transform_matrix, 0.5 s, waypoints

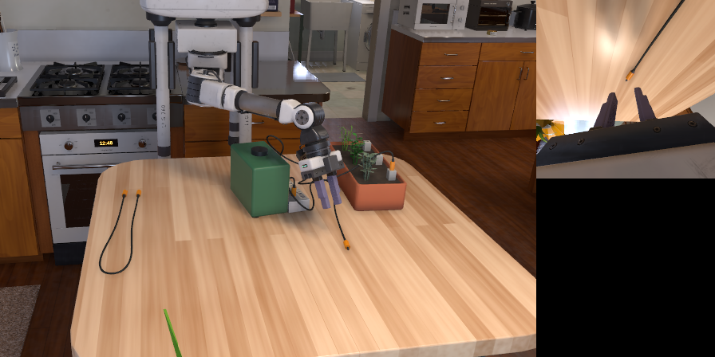R 952 245 112, 39 23 -89, -52 85 -1, 31. Base. Camera 2189 -178 737, -90 19 -40, 19 98 4
matrix: -0.759 -0.520 0.391 0.952 -0.467 0.854 0.228 0.245 -0.453 -0.010 -0.892 0.112; gripper: 0.031
base: 0.000 0.000 0.000

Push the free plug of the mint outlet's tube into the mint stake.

matrix: -0.679 -0.052 0.733 0.979 -0.045 0.999 0.030 0.275 -0.733 -0.013 -0.680 0.067
